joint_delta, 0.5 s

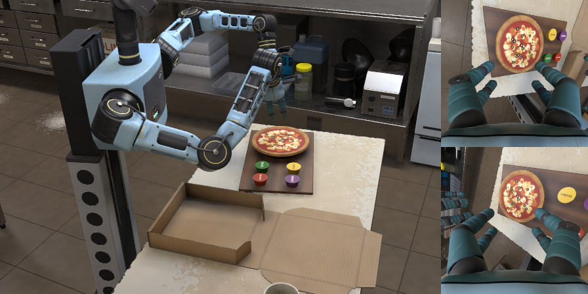R joints 63 -3 -43 87 59 -100 146, 469 123 217, 8 51 -86, 23 -85 -48, 63, tips 19 -40 131, 19 39 131, -19 39 131, -19 -39 131. L joints -42 97 49 111 -65 76 -62, 441 310 191, 15 -40 -90, 2 -91 41, 63, tips 19 40 131, 19 -40 131, -19 -40 131, -19 40 131. Torso joints 625. Base. Camera 585 -1368 961, -17 84 -51, 98 17 -5

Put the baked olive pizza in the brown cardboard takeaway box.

R538445491336511483506501t500500500i500501500m500501500r500499500 L425634518391599489501501t500500500i500500500m500500500r500500500 B500500500
